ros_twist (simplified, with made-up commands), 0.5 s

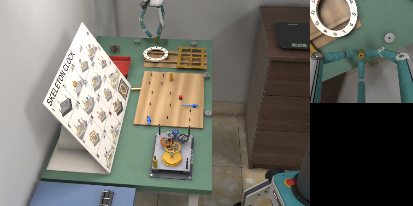R 556 -566 43, -1 0 -100, 33 -94 0, 25, tips 0 -19 200, 17 10 200, -16 9 200. Base. Camera 770 931 946, -10 -76 -65, -99 15 -2

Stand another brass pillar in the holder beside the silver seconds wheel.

twist: {linear: {x: -0.001, y: -0.002, z: -0.019}, angular: {x: 0.00, y: 0.00, z: 0.00}}
gripper: {position: 0.025}
thumb: {thumb_x: 0.000, thumb_y: 0.000, thumb_z: 0.000}
index: {index_x: 0.000, index_y: 0.000, index_z: 0.000}
middle: {middle_x: 0.000, middle_y: 0.000, middle_z: 0.000}
cmd_vel: {linear: {x: 0.000, y: 0.000}, angular: {z: 0.000}}
